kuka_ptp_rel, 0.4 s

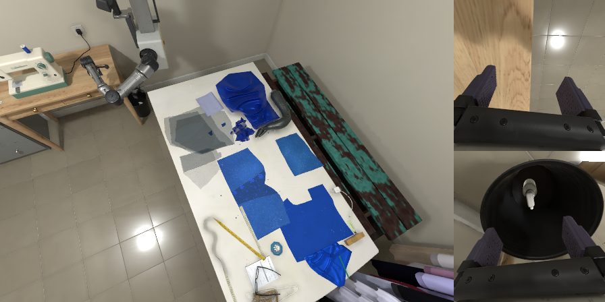R joints -1 3 -28 75 2 -72 54, 330 -101 327, 1 0 -100, 44 90 1, 94. L joints 71 36 -63 112 81 -110 71, 477 148 842, 0 0 -100, 0 100 0, 94. Torso joints 145. Base. Camera -128 1518 2129, -18 -36 -92, -96 27 8

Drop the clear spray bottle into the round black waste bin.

R: PTP_REL {A1 -7.55, A2 0.87, A3 -2.84, A4 16.25, A5 -3.51, A6 -9.10, A7 3.68}
L: PTP_REL {A1 0.07, A2 -0.09, A3 0.00, A4 -0.15, A5 -0.02, A6 0.00, A7 -0.06}
